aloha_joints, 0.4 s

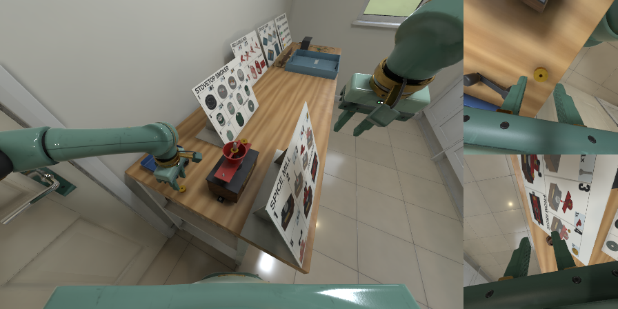R joints 138 59 -115 125 -115 104 -128, 416 -278 1171, 26 -10 -96, 38 92 0, 32. L joints 85 43 -100 111 105 -94 -5, 417 185 929, -1 1 -100, -98 22 1, 42. Torso joints 374. Base. Head 0 49. Camera 131 0 1407, 65 0 -76, 0 -100 0
[1.489, 0.756, -1.740, 1.940, 1.832, -1.633, -0.079, 0.38, 2.401, 1.029, -2.015, 2.182, -2.010, 1.815, -2.242, 0.29, 0.374, 0.000, 0.000, 0.000, -0.005, 0.862]

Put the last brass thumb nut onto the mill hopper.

[1.478, 0.761, -1.742, 1.940, 1.816, -1.619, -0.065, 0.38, 2.401, 1.028, -2.015, 2.182, -2.011, 1.815, -2.242, 0.29, 0.374, 0.000, 0.000, 0.000, -0.003, 0.860]
